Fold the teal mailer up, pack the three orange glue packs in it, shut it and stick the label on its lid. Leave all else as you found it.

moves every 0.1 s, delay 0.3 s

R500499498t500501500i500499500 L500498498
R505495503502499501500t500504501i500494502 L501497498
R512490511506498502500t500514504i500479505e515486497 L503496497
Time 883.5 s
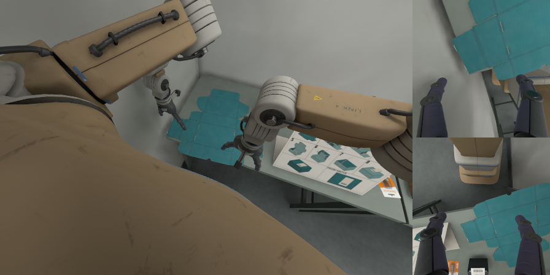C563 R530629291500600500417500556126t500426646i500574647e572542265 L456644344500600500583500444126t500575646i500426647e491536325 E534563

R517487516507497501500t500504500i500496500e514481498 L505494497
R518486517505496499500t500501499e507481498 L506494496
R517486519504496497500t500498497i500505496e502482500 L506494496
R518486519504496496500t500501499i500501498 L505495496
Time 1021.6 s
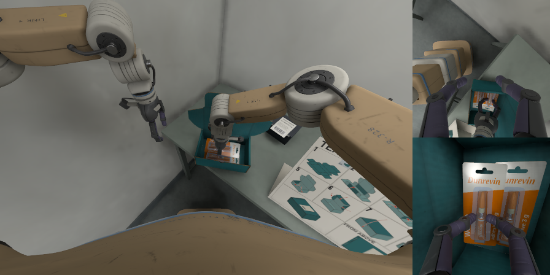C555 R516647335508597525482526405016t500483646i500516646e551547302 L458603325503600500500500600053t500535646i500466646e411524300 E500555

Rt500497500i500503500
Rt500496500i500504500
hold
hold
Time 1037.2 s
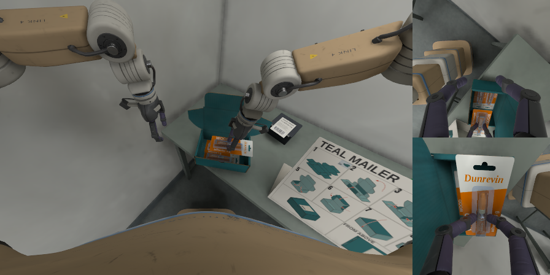C555 R521619322480598504481500402016t500484646i500517646e580522302 L458603325503600500500500600053t500535646i500466646e411524300 E500555

R481523509500500501500
R482533512501500502500
R490535512501500502500
R498533511501500502500
R502530509
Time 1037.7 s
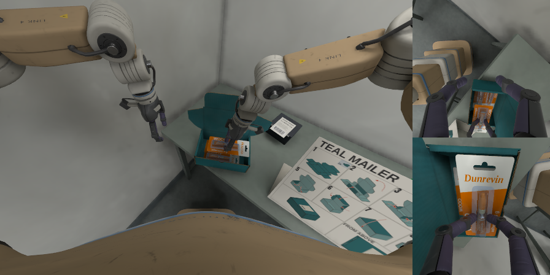C555 R517625325479598503482499402016t500484646i500517646e574529304 L458603326503600500500500600053t500535646i500466646e411524300 E500555

R502525506501500501500
R501518503
R501509500
R501502499
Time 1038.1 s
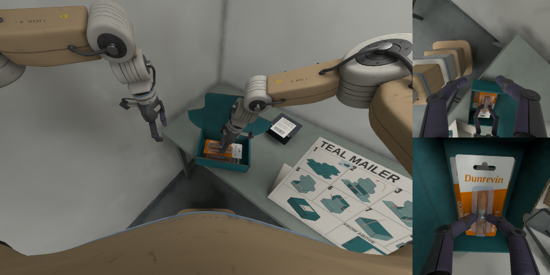C555 R515639329477597504482499402016t500484646i500517646e571540304 L458603325503600500500500600053t500535646i500466646e411524300 E500555

Rt500510496i500488496
hold
Rt500507497i500491497
Rt500502499i500497499
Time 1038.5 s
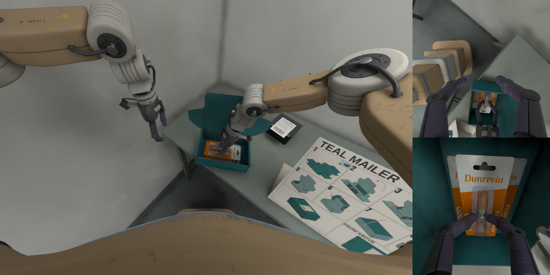C555 R516643330477597504482500402016t500484646i500517646e571542304 L458603325503600500500500600053t500535646i500466646e411524300 E500555

Rt500499500i500501500
Rt500497500i500503500
Rt500495500i500504500
hold
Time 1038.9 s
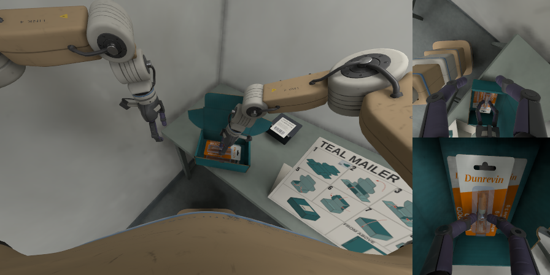C555 R516643330477597504482500402017t500484646i500518646e571542304 L458603325503600500500500600053t500535646i500466646e411524300 E500555

Rt500496500i500501500
hold
R500496498t500498500i500501500
R499482493
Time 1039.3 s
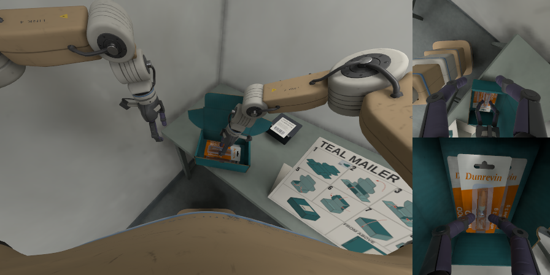C555 R516643330477597504482500402026t500479646i500521647e571542304 L458603325503600500500500600053t500535646i500466646e411524300 E500555

R498467489500499501500t500499500i500502500
R498458487500497502500e510469498
R498457490500495502500t500499500
R497456498500493503500i500501500
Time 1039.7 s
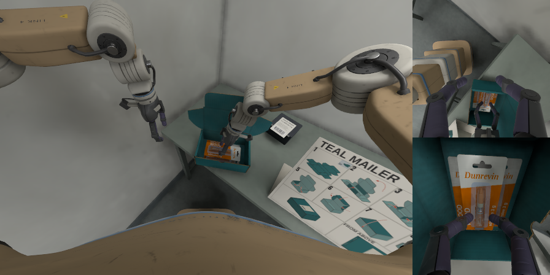C555 R515636328476597505482500402029t500477646i500522647e573537304 L458603325503600500500500600053t500535646i500466646e411524300 E500555

R496458507500492503500t500498500i500501500
R495460516500491503500t500499500i500501500
R495465519500492503500
R497477514500494503500
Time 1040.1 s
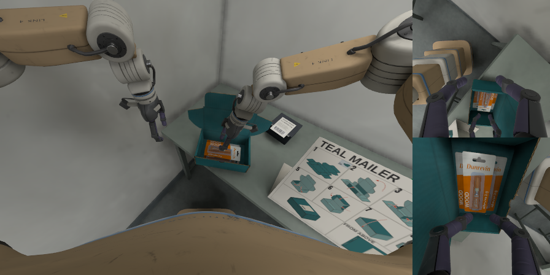C555 R514619328472596503491500400031t500476646i500524647e577525303 L458603326503600500500500600053t500535646i500466646e411524300 E500555

R499491505500498501500
R500498500
hold
hold
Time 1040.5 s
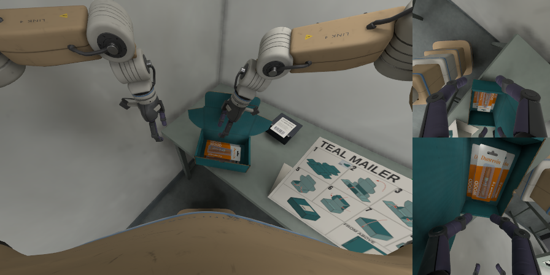C555 R512610333469595500499500400033t500475646i500524647e576520302 L458603325503600500500500600053t500535646i500466646e411524300 E500555

hold
hold
hold
R501500498
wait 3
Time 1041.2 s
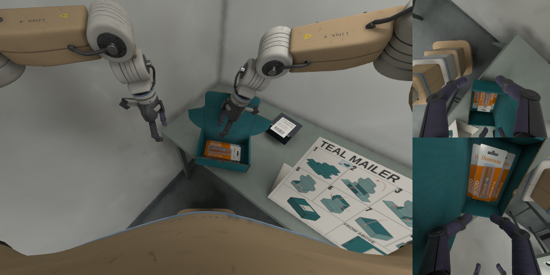C555 R512610333469595501499500400033t500475646i500524647e575520302 L458603325503600500500500600053t500535646i500466646e411524300 E500555

R500498499t500499500 B498498495
B493491481
B486483462
B481477450
B480476448
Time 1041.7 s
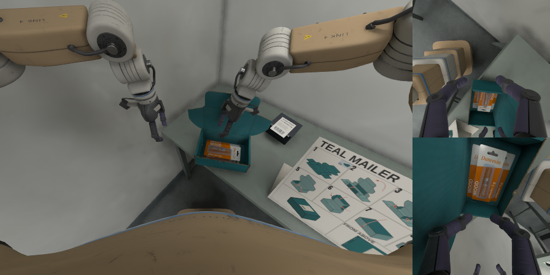C555 R512610333469595500499500400033t500475646i500524647e578520300 L458603325504600500500500600053t500535646i500466646e413524300 E500555

Rt500501500 B484480458
B491489477
hold
R494500501
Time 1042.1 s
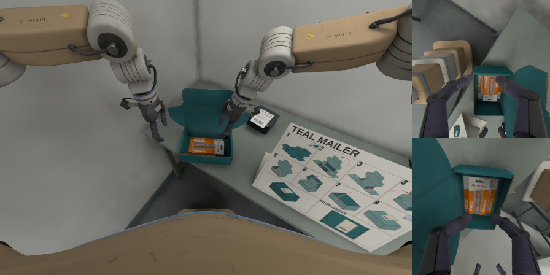C555 R512610333469595501499500400033t500474646i500524647e576520300 L458602325503600500500500600053t500535646i500466646e411524301 E500555

hold
hold
hold
hold
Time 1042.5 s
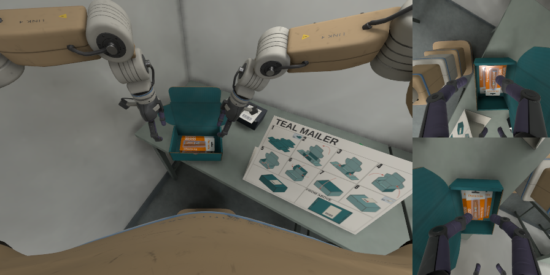C555 R512610333469595500499500400033t500475646i500524647e576521302 L458603326504600500500500600053t500535646i500466646e411524300 E500555

hold
hold
hold
hold
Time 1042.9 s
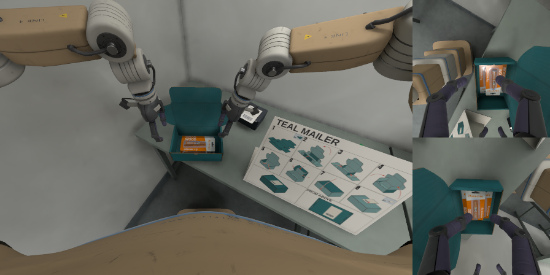C555 R512610333469595501499500400033t500475646i500524647e575521302 L458603325503600500500500600053t500535646i500466646e410524300 E500555

R514492505 L490496510500500495500t500499500i500502500e488497496
R527485511 L480494523500500489500t500494500i500509499e477491491
R533481514 L474492530500500486500t500498500i500503500e472490488
R532482514 L474492530501501486500t500493499i500510498e479496491
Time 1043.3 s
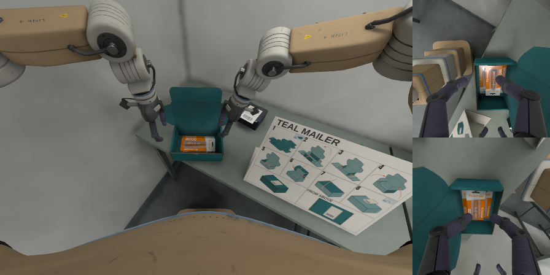C555 R512610333469595500499500400033t500475646i500524647e577520301 L458603326504600500500500600053t500535646i500466646e409524299 E500555

R533482516 L475493531501501486500t500498500i500502500e485501494
R532483518 L478494532501500486500t500493499i500509499e494506499
R522488524 L485496532500500486500t500499500i500501500
R513494530 L492499533500500486500t500494499i500508499
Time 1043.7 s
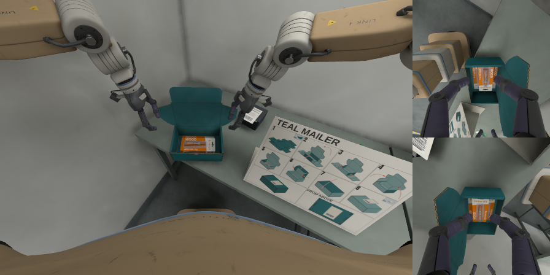C555 R526603340469595501499500400033t500475646i500524647e584516299 L448600338523597499501500600040t500530645i500473646e399521295 E500555

R506499530 L496501531500500486500t500500501i500501501
R501501525t500501500i500498500 L499502525501500488500t500495499i500507499
R495507513t500504499i500493498 L506507513501500492500t500500501i500500501
R489514502t500503500i500497500 L512514502t500494499i500508498
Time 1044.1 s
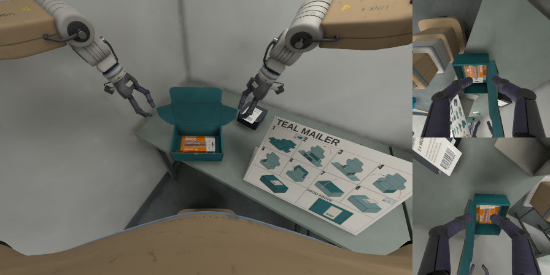C555 R534599351469595500499500400033t500475646i500524647e579517300 L443600352542591499501501600030t500525645i500478645e404526298 E500555

R487519497t500505499i500493498 L515518497t500500501i500500501
R487518498t500499501i500501501 L514518496t500494499i500509498
R491512498t500499501 L510511497t500500501i500495502
hold
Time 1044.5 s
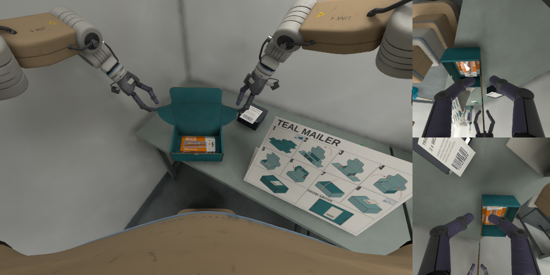C555 R531604356469595500499500400025t500478646i500520646e573522302 L445604357550586499502501600023t500522645i500483645e409531300 E500555

L501499497
Rt500506500i500495500 Lt500496500i500504500
Lt500495500i500505500
Rt500506500i500495500 Lt500495500i500505500
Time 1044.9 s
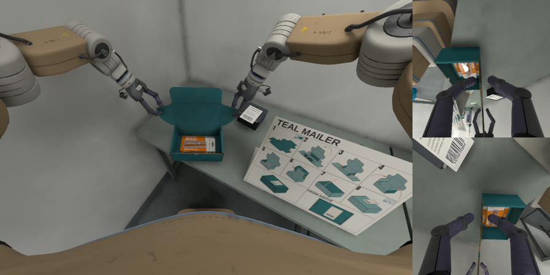C555 R528608356469595500499500400026t500478647i500520647e571524302 L449608357550587499502500600024t500521646i500481646e409533301 E500555

Rt500506500i500495500 Lt500495500i500505500
Rt500506500i500495500 Lt500495500i500505500
Rt500506500i500495500 Lt500495500i500505500
Rt500506500i500495500 Lt500495500i500505500
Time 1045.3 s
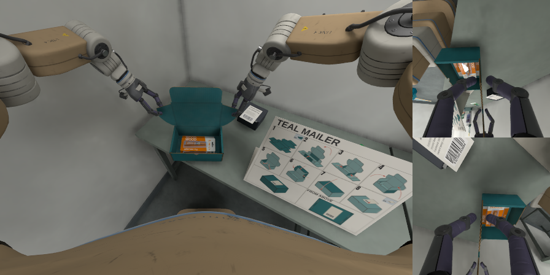C555 R528608356469595501499500400015t500484647i500516647e571524303 L448608357550587499501500600015t500516646i500484647e409533301 E500555

Rt500506500i500495500 Lt500495500i500505500
Ri500495500 Lt500495500i500505500
Rt500502499i500498499 Lt500497500i500501500
Rt500507496i500490495 Lt500495498i500509496
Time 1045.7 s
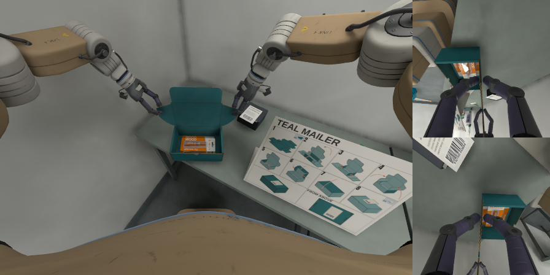C555 R528608356469595501499500400002t500492647i500510647e571524303 L448608357550587499501500600003t500510646i500490647e409533301 E500555

Rt500513493i500482490 Lt500490494i500517491
Rt500516492i500477488 Lt500486492i500523487
Rt500515492
hold
Li500522489
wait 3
R502498498 L501498496
